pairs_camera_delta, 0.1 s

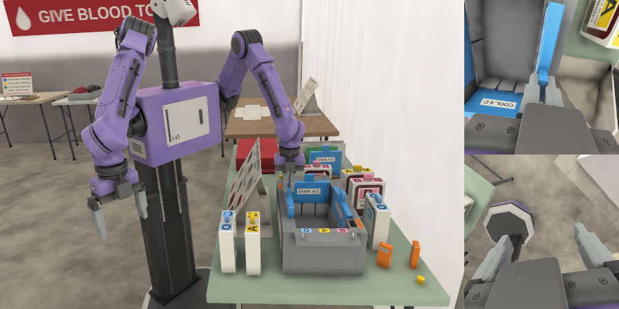R -258 158 742, 5 93 36, -69 29 -66, 94. L 195 114 1082, 5 93 36, -100 1 9, 12. Base. Camera 724, -5 -93 -36

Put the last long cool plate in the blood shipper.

R: position x=+0 y=+0 z=+0 | L: position x=+1 y=+22 z=+9 rotation rx=+0.1 ry=+0.0 rz=+0.1 grip=-12 | base forward=+0 left=+0 turn_left=+0.0
